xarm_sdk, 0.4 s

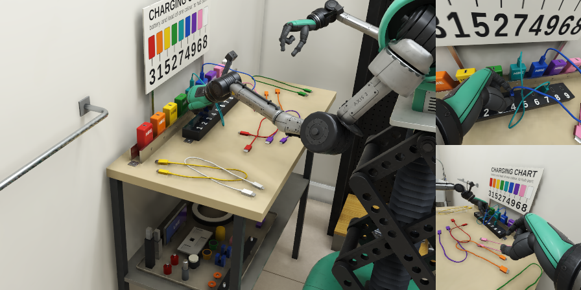R 460 -303 163, 6 62 -78, 79 45 42, 14, tips 15 27 124, 15 67 126, 6 44 74, -10 40 66, -22 39 60. L 608 27 58, 6 -63 -78, -99 -10 1, 2, tips 13 -36 124, 17 -60 127, 7 -45 62, -10 -43 56, -22 -42 50. Base. Camera 1 1328 744, 34 -80 -50, -91 -42 4
right.set_servo_cartesian([460.0, -302.7, 162.6, 151.8, -27.2, 133.8])
right.set_gripper_position(123)
right.move_thumb(15.3, 26.6, 124.2)
right.move_index(15.3, 67.3, 125.6)
right.move_middle(6.1, 43.7, 74.2)
right.move_ring(-9.8, 40.1, 66.2)
right.move_little(-21.5, 38.7, 59.8)
left.set_servo_cartesian([607.8, 27.1, 58.2, 179.3, -39.0, -83.8])
left.set_gripper_position(15)
left.move_thumb(13.4, -35.9, 123.9)
left.move_index(17.0, -60.1, 126.5)
left.move_middle(6.7, -45.1, 62.4)
left.move_ring(-10.0, -43.1, 55.6)
left.move_little(-21.9, -42.1, 50.5)
base.move(0.0, 0.0, 0.0)

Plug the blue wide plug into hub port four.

right.set_servo_cartesian([460.1, -302.8, 162.7, 151.8, -27.2, 133.8])
right.move_thumb(15.5, 26.5, 124.1)
right.move_index(15.0, 67.3, 124.8)
right.move_middle(6.1, 43.8, 74.7)
right.move_ring(-9.9, 40.2, 65.6)
right.move_little(-21.3, 38.6, 59.8)
left.set_servo_cartesian([606.4, 26.6, 51.4, 179.4, -38.4, -85.1])
left.set_gripper_position(0)
left.move_thumb(16.5, -63.3, 112.1)
left.move_index(20.7, -32.4, 113.8)
left.move_middle(6.6, -45.2, 62.4)
left.move_ring(-10.2, -43.3, 55.5)
left.move_little(-21.5, -42.1, 50.4)
